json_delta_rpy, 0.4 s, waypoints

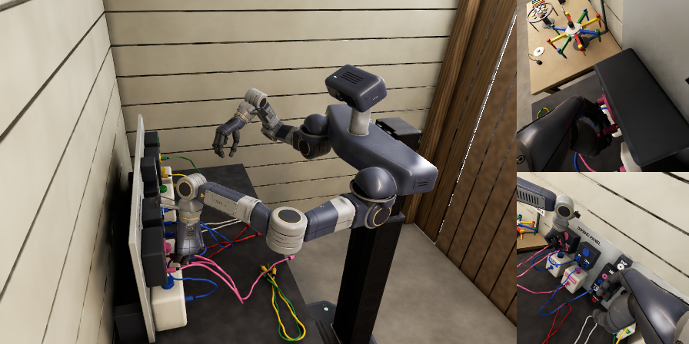R 426 -228 385, 16 23 -96, 93 28 22, 24, tips 15 27 124, 24 66 126, 6 66 125, -10 40 66, -21 39 60. L 638 106 231, 26 -41 -87, 6 -90 44, 8, tips 15 -33 124, 24 -58 125, 7 -55 126, -10 -43 56, -22 -42 51. Base. Camera 620 962 1014, -22 -83 -51, -97 25 2

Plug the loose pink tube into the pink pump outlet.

{"right": {"position": {"x": 0.6, "y": -0.3, "z": -0.3}, "thumb": {"thumb_x": 0.1, "thumb_y": -0.2, "thumb_z": 0.0}, "index": {"index_x": 0.0, "index_y": 0.1, "index_z": 0.0}, "middle": {"middle_x": 0.0, "middle_y": 0.1, "middle_z": 0.0}, "ring": {"ring_x": -0.1, "ring_y": 0.1, "ring_z": -0.6}, "little": {"little_x": 0.3, "little_y": -0.1, "little_z": 0.0}}, "left": {"position": {"x": 3.8, "y": -1.3, "z": 2.2}, "rotation": {"roll": -0.1, "pitch": 1.7, "yaw": 0.0}, "grip": 0.00, "thumb": {"thumb_x": 2.7, "thumb_y": -21.9, "thumb_z": -8.0}, "index": {"index_x": -1.9, "index_y": 9.6, "index_z": -3.2}, "middle": {"middle_x": -1.5, "middle_y": 11.3, "middle_z": -5.6}, "ring": {"ring_x": -0.2, "ring_y": -0.3, "ring_z": -0.2}, "little": {"little_x": 0.4, "little_y": 0.0, "little_z": 0.0}}}
